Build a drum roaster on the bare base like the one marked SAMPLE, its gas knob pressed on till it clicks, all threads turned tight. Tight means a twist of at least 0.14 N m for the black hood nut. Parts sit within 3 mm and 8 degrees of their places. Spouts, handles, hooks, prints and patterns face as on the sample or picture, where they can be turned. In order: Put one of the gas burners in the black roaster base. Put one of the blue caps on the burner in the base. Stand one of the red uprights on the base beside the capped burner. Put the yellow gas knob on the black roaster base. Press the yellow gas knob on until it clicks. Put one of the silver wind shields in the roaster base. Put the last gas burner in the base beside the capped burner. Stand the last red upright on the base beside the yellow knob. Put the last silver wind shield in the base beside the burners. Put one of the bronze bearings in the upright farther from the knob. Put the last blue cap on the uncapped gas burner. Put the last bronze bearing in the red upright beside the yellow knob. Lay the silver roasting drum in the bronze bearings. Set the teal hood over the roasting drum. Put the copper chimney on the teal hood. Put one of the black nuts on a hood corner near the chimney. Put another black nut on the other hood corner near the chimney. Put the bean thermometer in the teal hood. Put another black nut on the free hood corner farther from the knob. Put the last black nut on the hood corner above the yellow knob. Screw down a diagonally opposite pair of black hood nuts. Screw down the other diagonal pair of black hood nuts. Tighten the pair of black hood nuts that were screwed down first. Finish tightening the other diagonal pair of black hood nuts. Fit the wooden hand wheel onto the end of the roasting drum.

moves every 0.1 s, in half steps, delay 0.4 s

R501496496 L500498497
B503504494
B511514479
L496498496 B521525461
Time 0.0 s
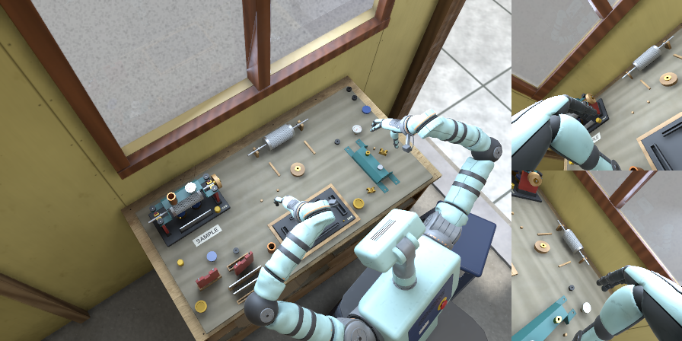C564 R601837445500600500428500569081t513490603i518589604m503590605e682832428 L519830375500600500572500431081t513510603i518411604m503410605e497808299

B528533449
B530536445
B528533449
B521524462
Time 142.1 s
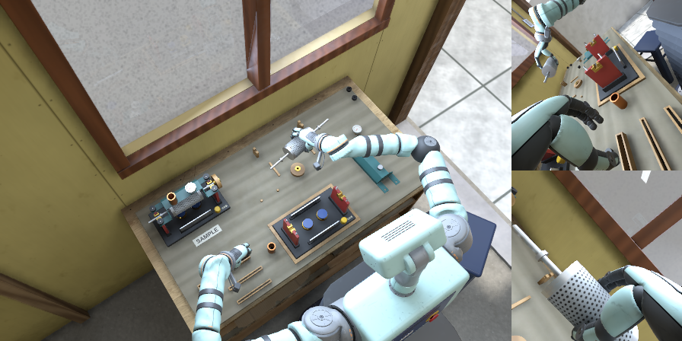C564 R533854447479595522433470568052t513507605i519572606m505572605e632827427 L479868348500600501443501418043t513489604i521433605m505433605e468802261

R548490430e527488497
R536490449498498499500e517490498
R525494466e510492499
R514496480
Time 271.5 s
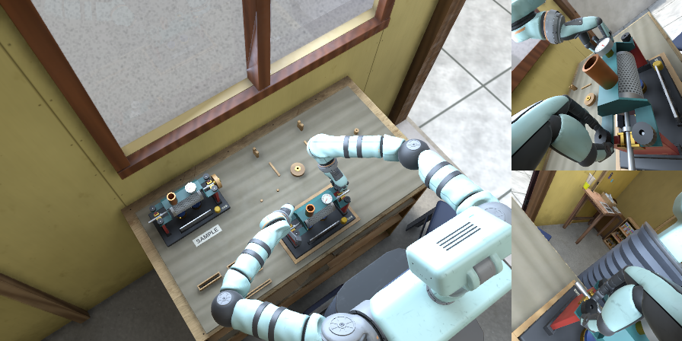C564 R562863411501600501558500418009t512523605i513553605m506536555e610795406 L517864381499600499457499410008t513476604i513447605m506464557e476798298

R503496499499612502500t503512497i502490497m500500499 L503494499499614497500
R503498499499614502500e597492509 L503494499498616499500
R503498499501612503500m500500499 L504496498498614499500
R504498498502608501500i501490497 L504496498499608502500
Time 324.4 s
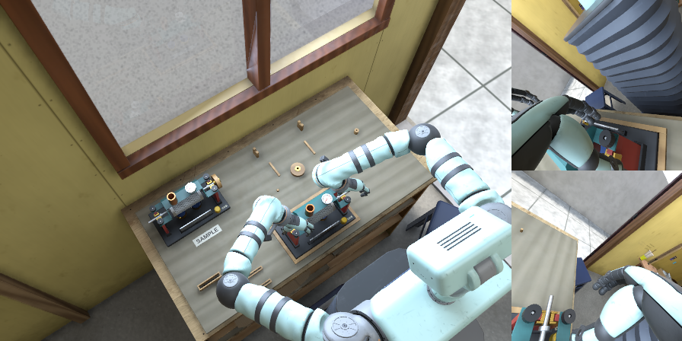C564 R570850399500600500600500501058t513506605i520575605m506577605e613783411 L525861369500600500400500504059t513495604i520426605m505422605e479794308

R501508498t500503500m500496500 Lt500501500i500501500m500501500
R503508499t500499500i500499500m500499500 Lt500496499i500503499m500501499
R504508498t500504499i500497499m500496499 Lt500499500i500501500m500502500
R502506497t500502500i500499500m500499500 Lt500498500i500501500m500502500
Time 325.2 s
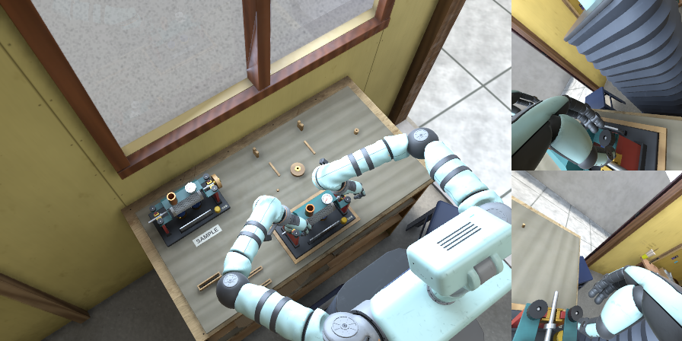C564 R570855399500600500600500501030t513517605i520560605m506559605e613787410 L525861369500600500400500504028t513481604i520441605m505439605e479794308

R503504499 L501500498
R501504498 L501502498
R501508498 L503502499
R503508499
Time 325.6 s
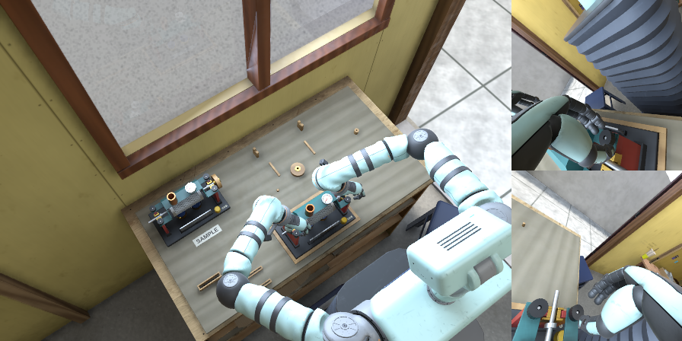C564 R570855399500600500600500501026t513520604i520559605m506559605e613788410 L525861369500600500400500504025t513479604i520442605m505441605e479794308

R503508499 L501500498
R501508498
R501508498 L501500498
R501508498
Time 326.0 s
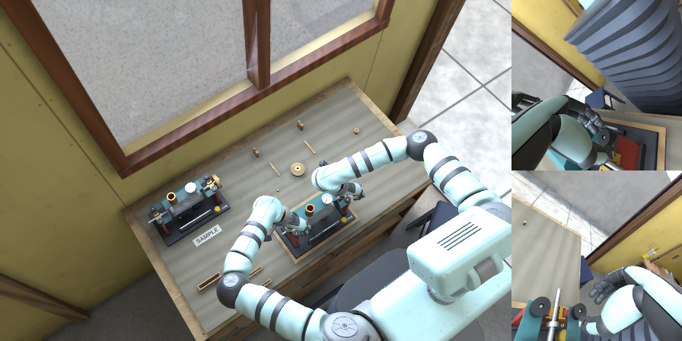C564 R570857399500600500600500501027t513520604i520559605m506559605e613789410 L525862369500600500400500504027t513480604i520441605m505441605e480795308

R503510499 L503500499
R503510499
R501508498 L501500498
R501506498
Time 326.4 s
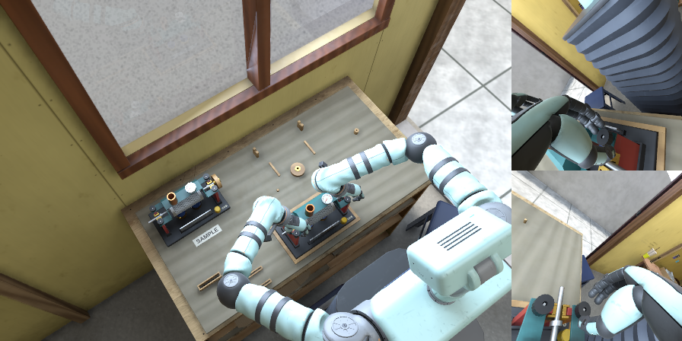C564 R570860399500600500600500501027t513520604i520559605m506559605e613791409 L525863369500600500400500504027t513480604i520441605m505441605e480795308

R503504499
hold
hold
Rt500501500
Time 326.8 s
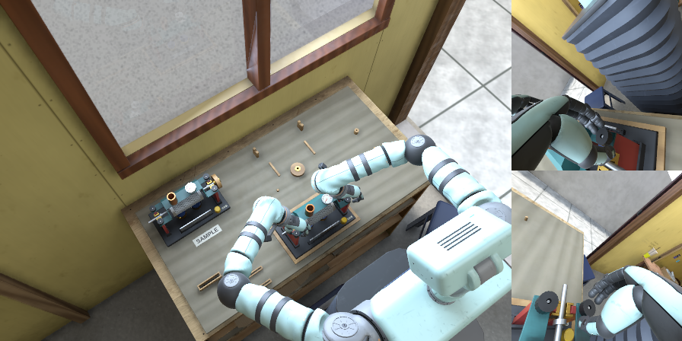C564 R570862399500600500600500501027t513520604i520559605m506559605e613793408 L525863369500600500400500504027t513480604i520441605m505441605e480795308

R502498497500496500500t500505500i500495500m500495500 L503498499500498500500t500495500i500505500m500505500
R504498498500494500500 L503498499500494500500
R504498498500494500500t500505500 L503498499500494500500m500505500
R502498497500494500500t500499500i500495500m500495500 L501496498500494500500t500496500i500505500m500505500
R501498498500494500500t500500499i500497500m500498500 L501496498500492500500t500496500i501500500m500504500
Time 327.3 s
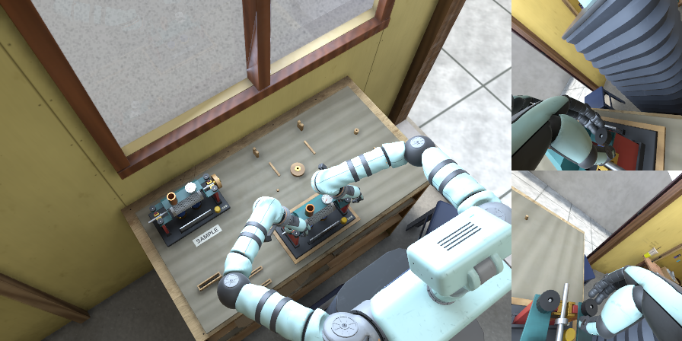C564 R570863399500600500600500501027t513520604i520559605m506559605e613794408 L525863369500600500400500504027t513480604i520441605m505441605e480795308

R503498499500494500500t500508498i499497499m500497499 L503498499500494500500t501495499i500503499m500503499
R503496499502498501500t502519494i498493497m499494497 L501498498500500500500t502483494i499509497m500507496
R501496498502504501500t503528489i498488495m499489494 L501498498500504500500t503473488i498515495m499512493
R501498498500508500500t503524491i499489496m499491496 L503498499500506500500t504472486i498515494m499514492
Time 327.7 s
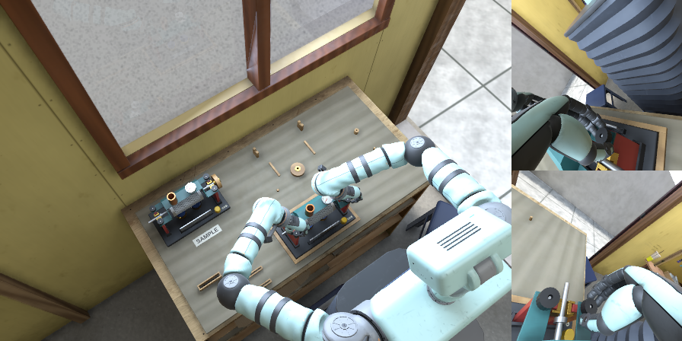C564 R570863399500600500600500506018t513523605i520554605m506554605e613794408 L525863370500600500400500500018t513476604i520445606m505446605e480795308

R503496499500508500500t503520493 L503496499500506500500t504472487i497516494m499515493
R504496500500506500500m500493497 L504496498500506500500
R504496500500508500500 L504496498500510500500
R503496499500520500500t504523491i497487496m500493497 L503496499501520503500i497516494
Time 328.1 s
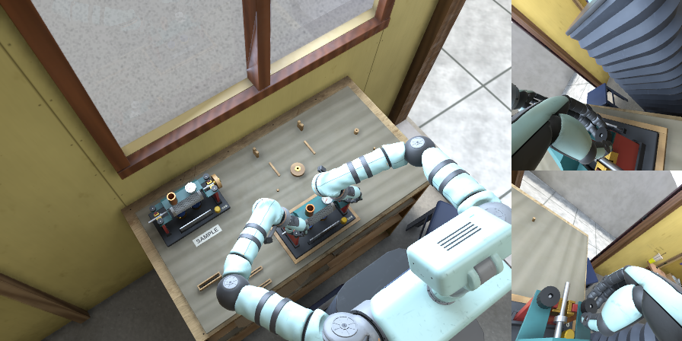C564 R570864399499600500600501507014t512526604i520553605m505551604e613794408 L525863370500600500400500498013t513473604i520446605m505448605e480795307

R503496499500534500500t504526489i497486495m500491496 L503496499501534503500
R503496499500552500500t506528487i497485494m499490495 L503496499500554500500
R503496499500568500500 L501496498500570500500
R503496499499576502500 L502496497499576502500t500472487e539488560
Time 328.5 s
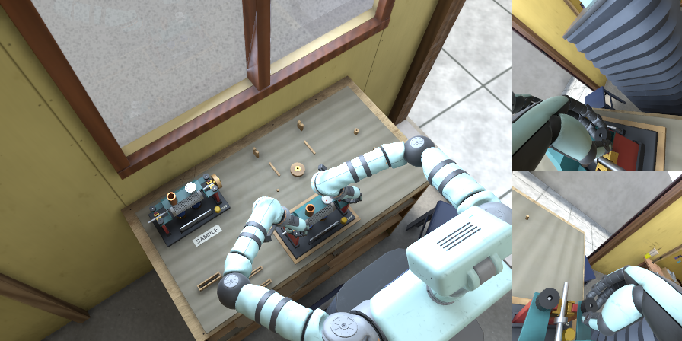C564 R570863399500600500600500501012t512526604i521553605m505550604e613794408 L525864370500600500400501504012t513473604i520447605m504449604e480796309

R503496499499578502500t508528487 L502496497499576502500
R505496499500578500500 L502496497500578500500
R504496498500576500500 L502496497500578500500
R502496497500576500500 L501496494501576503500t498472487m501512495
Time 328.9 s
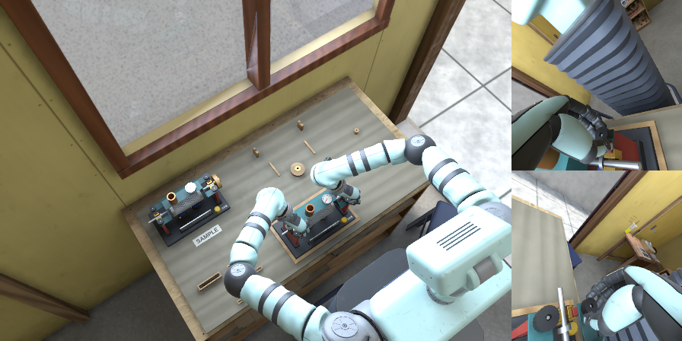C564 R570864399500600500593500464011t510527603i521552605m504549604e614793409 L525863370500600500409500542012t516472604i520446605m504450604e485796317

R502496497500578500500t511527487m501491496 L501496494501576503500
R502496497499578502500 L500496496499578502500
R501496498499574502500 L499496495499576502500t496472487
R502496497500562500500t513526488 L499496495500562500500t494473488m500510495
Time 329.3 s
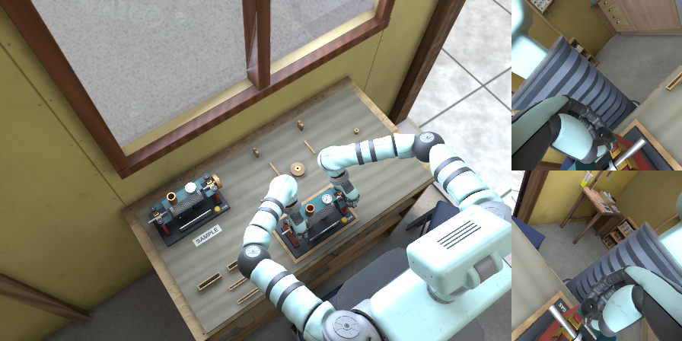C564 R570864399500600500559500419010t508527603i521551604m504549603e621794411 L525864370501600500448500585012t516472604i520446605m504450604e494794327

R502496497500544500500 L496496495500544500500t492474488i498516494m500508495
R500496496500524500500t516525489 L496496495502522501500t491475489m500507496
Lt490476489i498515495
Rt517524489m499490495
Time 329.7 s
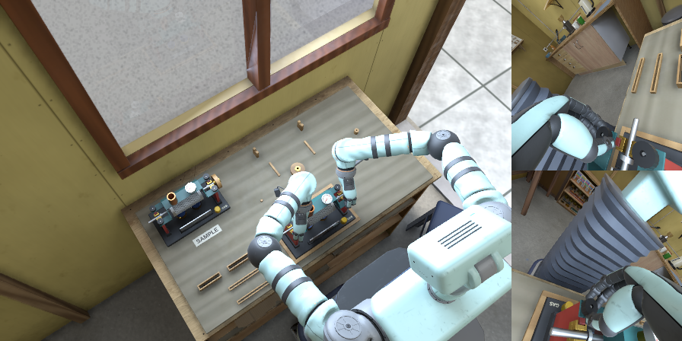C564 R570864399500600500506500400010t506528603i522551604m505550604e633796413 L526863370500600500504500600012t519473604i519446605m505451604e500793333

R502496497t517524490 Lt489476489
R500496496500500500500t517523490i496487495m499491496 L500498496
hold
Lt500477490i499518493m500508496
